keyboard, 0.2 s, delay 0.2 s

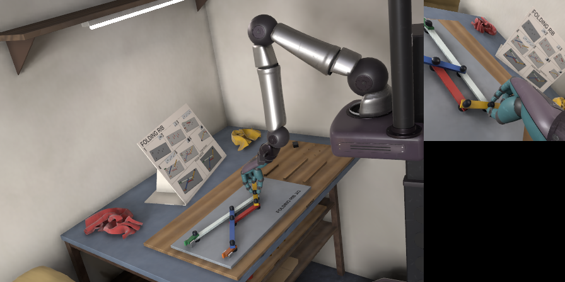R 0 838 1493, 0 100 0, -89 1 45, 4, tips 15 33 125, 15 61 125, 6 44 71, -9 40 63, -22 39 57. Base. Camera 1661, -7 38 92, 98 18 0

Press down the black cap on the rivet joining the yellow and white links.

> f3 x4 thumb 0 -2 0
